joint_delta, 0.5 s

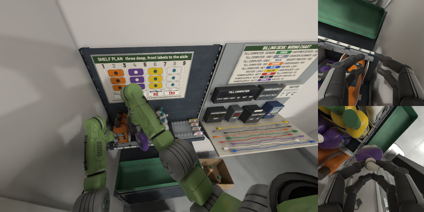R joints -32 19 84 13 114 157 -77, 504 72 1182, -2 2 -100, -75 -67 0, 20, tips 18 -18 146, 18 18 146, -18 5 147, -18 -4 146. L joints 9 -15 66 66 129 136 46, 520 269 1040, 17 3 -99, -29 96 -2, 29, tips 19 23 147, 18 -23 147, -18 -23 147, -18 23 147. Torso joints 836. Base. Camera 118 -8 1692, 75 -8 -65, -11 -99 0

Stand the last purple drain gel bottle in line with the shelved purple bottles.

R493750265474527463183486t500522489i500468483m500467478r500533477 L500498508498495507495499t500500500i500500500m500500500r500500500 T497 B500500500
